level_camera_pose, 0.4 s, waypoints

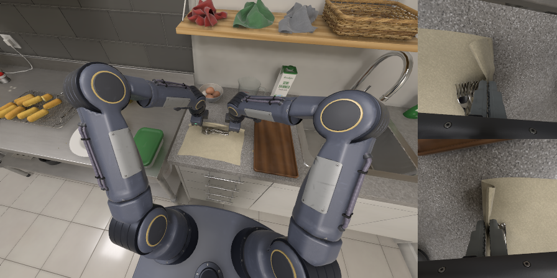R 124 577 497, 6 94 33, -18 34 -92, 6. L -41 576 532, 7 94 33, 18 -34 92, 2. Base. Head 11 54. Camera 636, 0 81 59, 100 0 0
R531644374506594533482534408006 L490644383507594533518466592002 B500500500 E500500

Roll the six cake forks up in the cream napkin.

R530645368508590544483544412005 L489645377508590544517456588000 B500499501
